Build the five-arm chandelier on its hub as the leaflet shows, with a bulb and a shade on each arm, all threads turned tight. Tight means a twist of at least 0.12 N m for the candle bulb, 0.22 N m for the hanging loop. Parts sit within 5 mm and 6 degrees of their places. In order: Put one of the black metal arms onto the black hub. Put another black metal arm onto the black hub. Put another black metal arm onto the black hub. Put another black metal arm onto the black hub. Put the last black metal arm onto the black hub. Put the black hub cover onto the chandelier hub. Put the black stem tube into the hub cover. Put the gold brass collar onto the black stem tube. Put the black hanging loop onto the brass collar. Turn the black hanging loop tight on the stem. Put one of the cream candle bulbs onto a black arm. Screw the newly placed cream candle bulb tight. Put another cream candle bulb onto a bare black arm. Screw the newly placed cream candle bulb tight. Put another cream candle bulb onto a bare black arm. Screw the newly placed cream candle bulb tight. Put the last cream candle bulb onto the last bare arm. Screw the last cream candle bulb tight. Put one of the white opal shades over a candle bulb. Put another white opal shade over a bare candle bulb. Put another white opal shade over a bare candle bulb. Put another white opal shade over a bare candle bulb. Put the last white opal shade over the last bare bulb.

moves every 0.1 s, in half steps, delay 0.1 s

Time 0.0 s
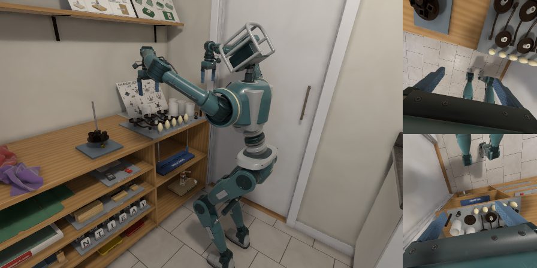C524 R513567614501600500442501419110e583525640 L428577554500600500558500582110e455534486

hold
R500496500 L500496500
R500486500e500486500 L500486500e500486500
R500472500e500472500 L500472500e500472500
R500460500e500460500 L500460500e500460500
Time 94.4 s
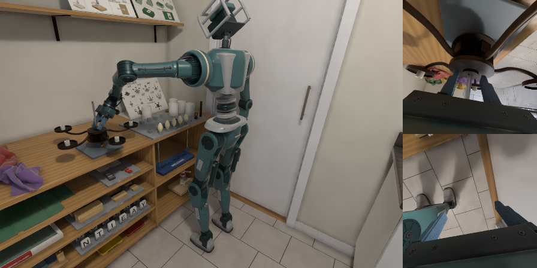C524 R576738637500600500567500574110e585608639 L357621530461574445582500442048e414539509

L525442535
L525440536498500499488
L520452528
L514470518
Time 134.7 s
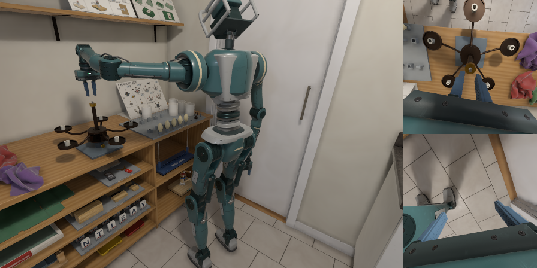C524 R588738590500600500579500561110e596608589 L357576531500600500428500430020e408532478

L500498500
hold
hold
B501498495
B504492482
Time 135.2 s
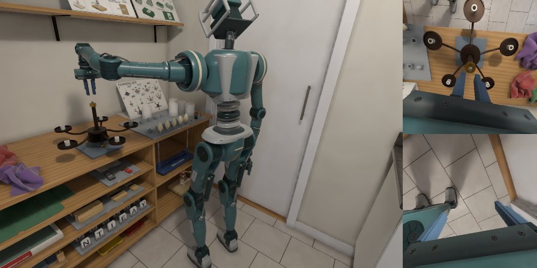C524 R588738590500600500580500560110e596608589 L357575531500600500428500430020e408532479

B508484464
B511476449
B513471439
B514468433
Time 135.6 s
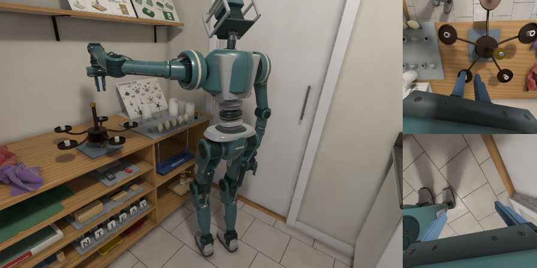C524 R601738591500600500587500549110e609608589 L365576565500600500419500441020e408532505

B514469434
B512472440
B510478451
B507485467
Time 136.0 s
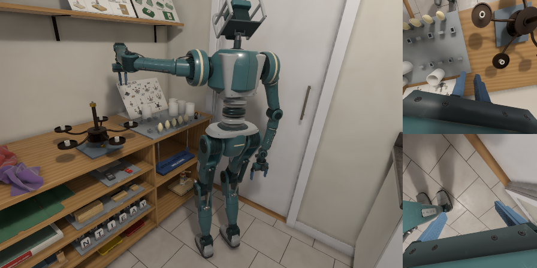C524 R619738589499600500594501533110e626608586 L382575606500600500410500456020e413532539

B503493485
hold
hold
hold
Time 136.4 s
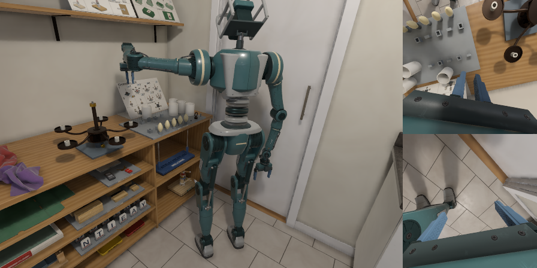C524 R621738589500600500595500530110e629608585 L384575611500600500409500458020e415532544

hold
hold
hold
hold
L513506506500504500500
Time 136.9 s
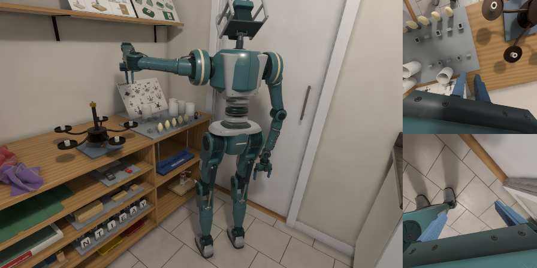C524 R621738589500600500595500530110e629608585 L384575611500600500409500458020e415532544

L529514514500508500500
L552526525500514500500
L573536538500520500500
L593544547500524500500
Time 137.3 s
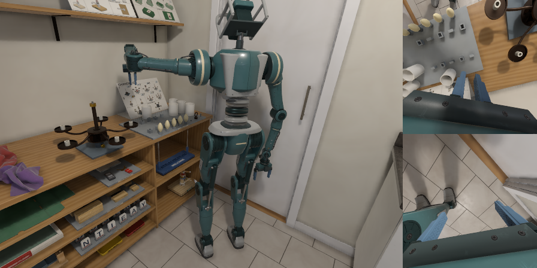C524 R621738589500600500595500530110e629608585 L392579615500600500406500465020e415534545

L602548552500526500500
L604550551500528500500
L605550553501530498500
L605552553501528498500e510510556
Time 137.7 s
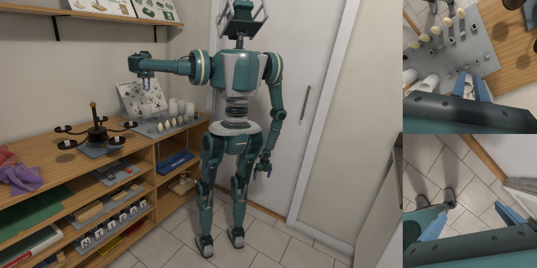C524 R621738589500600500595500530110e629608585 L413590626499600500401499485020e416537553

L603552553500528500500
L603548553500528500500
L604550551500528500500
L606552552500528500500
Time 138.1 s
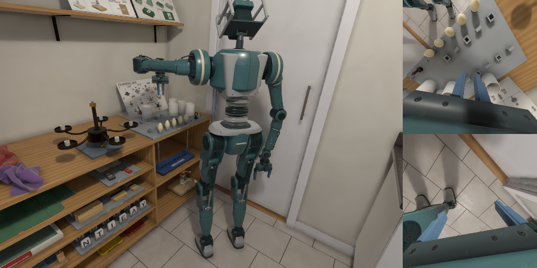C524 R621738589500600500595500530110e628608585 L436600637500600500400500506020e420540567

L603550553501528498500
L605550553501530498500
L603550553500528500500e553522579
L604550551500528500500e560520578
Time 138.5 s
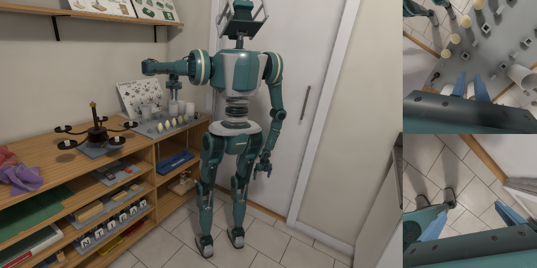C524 R621738589500600500595500530110e629608585 L458611649500600500404500527020e429546584

L603550553503528499500
L602550552503528499500
L602552552500528500500
L595554546500528500500
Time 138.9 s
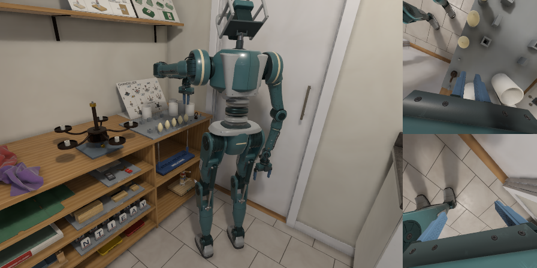C524 R621738589500600500595500530110e629608585 L480622660500600500411500546020e445552599

L579550538502526501500
L552542525503518499500
L524530514503510499500
L508518506500506500500
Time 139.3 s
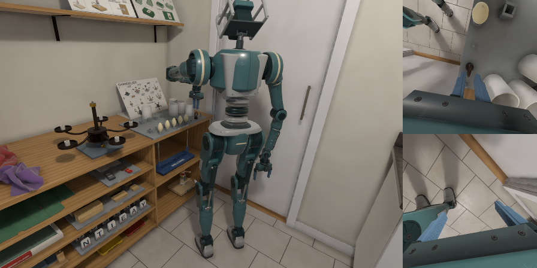C524 R621738589500600500595500530110e629608585 L494632667500600500420500560020e458557606

hold
hold
hold
hold
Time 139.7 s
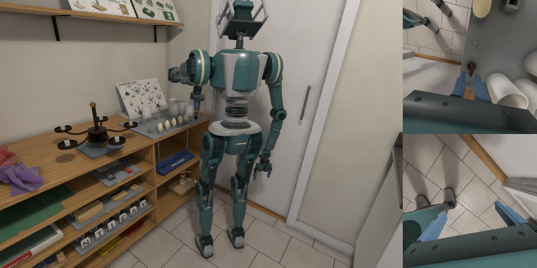C524 R621738589500600500595500530110e629608585 L495634667500600499421500561020e459557606

L500500500
hold
L499500497
hold
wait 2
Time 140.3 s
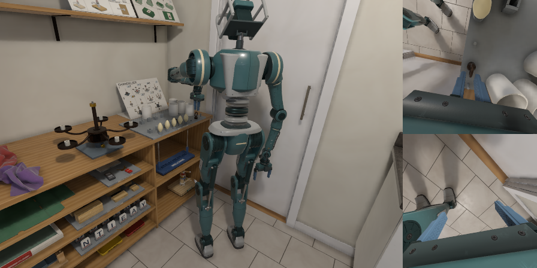C524 R621738589500600500595500530110e629608585 L494634667500600500421500561020e458557606

L496514503
L494528504503500499500
L495548502
L497558501
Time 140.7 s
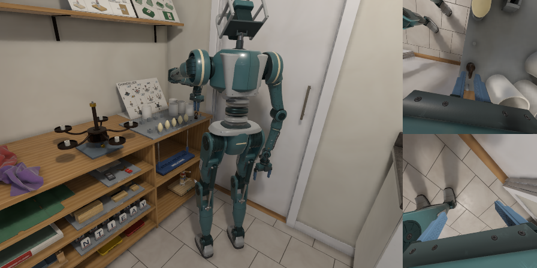C524 R621738589500600500595500530110e629608585 L494637668500600501421500561020e459560605

L500552500
L499536502
L500518500
L500508500
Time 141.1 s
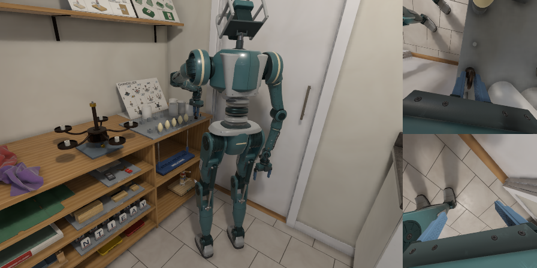C524 R621738589500600500595500530110e629608585 L493647668500600501421500561020e463564605

hold
L500500500500500500480
hold
hold
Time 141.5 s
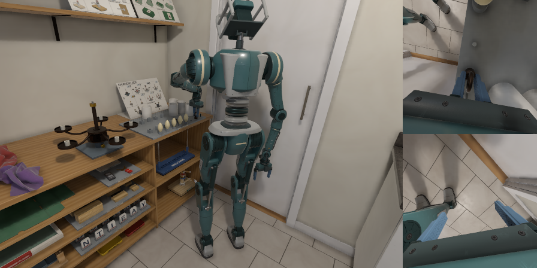C524 R621738589500600500595500530110e629608585 L493648668500600501421500561015e463565605

hold
hold
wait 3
L500486500
L500470500
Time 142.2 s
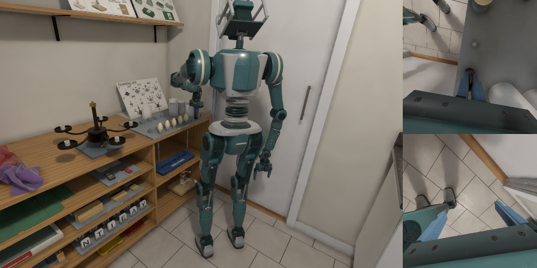C524 R621738589500600500595500530110e629608585 L494647668500600501421500561008e462564605

L500444500
L500430500
L500438500
L500458500
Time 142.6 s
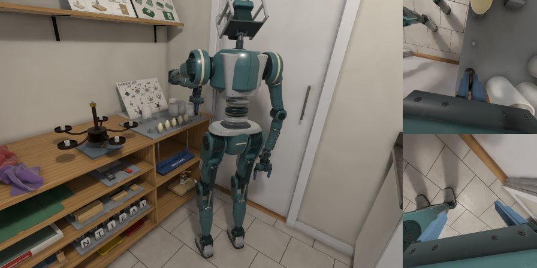C524 R621738589500600500595500530110e629608585 L494636668500600501421499561008e458558605

L500480500
hold
hold
hold
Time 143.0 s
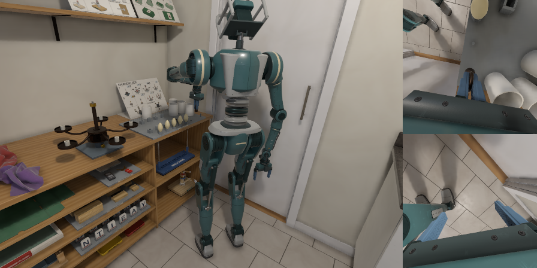C524 R621738589500600500595500530110e629608585 L493632668500600501421500561008e457556605

B499502504
B497506514
B495513528
B492520543
B489526555
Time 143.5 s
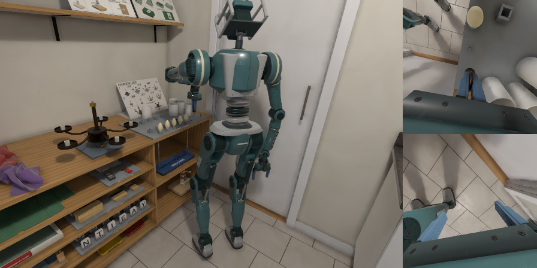C524 R616738590499600500593501536110e622608588 L484632662500600501418500557008e449557595

B487530565
B486533572
L500498500 B485533574
B485533574
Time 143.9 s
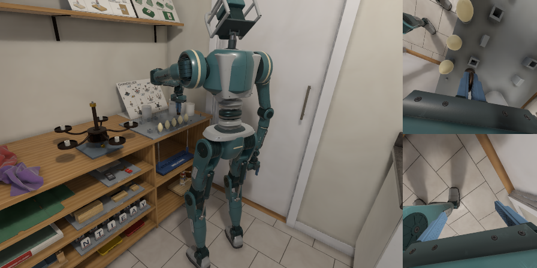C524 R595738592500600500585500553110e601608591 L452632637500600501408500539008e430557563

B485532571
B487529564
B489524554
B492519542
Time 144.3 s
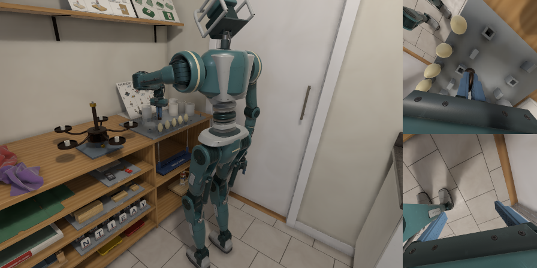C524 R575738590500600500572500569110e581608590 L425632605500600501402500520008e419556530

B495513528
B498506514
hold
hold
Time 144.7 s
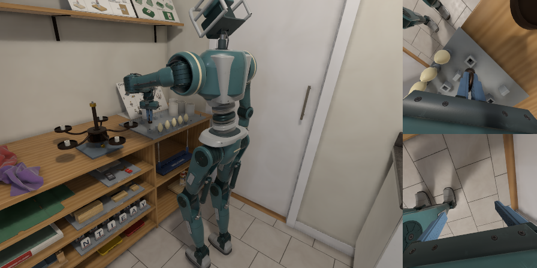C524 R567738589500600500567500574110e576608590 L417632593500600501401500513008e417556521

hold
hold
L491490491500488500500
L480478481500472500500
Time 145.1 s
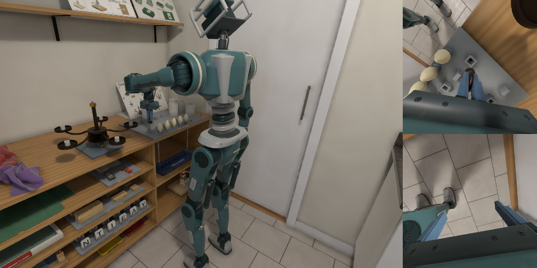C524 R568738589500600500567500574110e576608590 L417632593500600501401500512008e417556521

L460456463500448500500
L445440444498426499500
L432426434499410497500
L429422430499404497500
